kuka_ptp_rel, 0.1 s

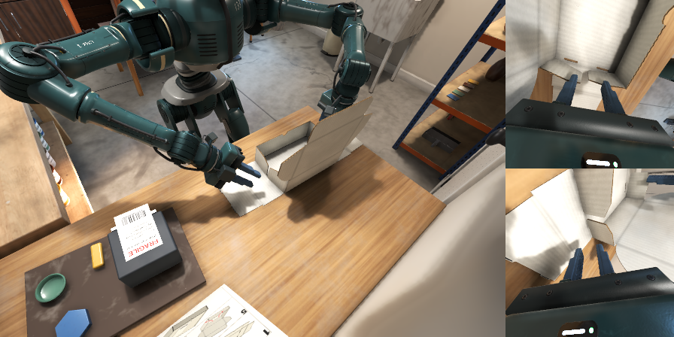R joints 118 62 -143 115 120 -7 39, 489 -196 65, 50 62 -61, 11 65 75, 25. L joints 93 27 -95 82 -84 89 -39, 510 114 77, -6 -1 -100, -100 7 6, 45. Torso joints 373. Base. Camera 763 -486 610, -43 45 -78, 67 74 5

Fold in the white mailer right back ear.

R: PTP_REL {A1 0.39, A2 0.95, A3 0.98, A4 -0.08, A5 -1.39, A6 -2.99, A7 1.03}
R: GRIP(33.2)
L: PTP_REL {A1 0.15, A2 0.04, A3 0.09, A4 -0.03, A5 0.14, A6 0.17, A7 -0.07}
L: GRIP(47.0)
SET_torso({t1 -2.0})
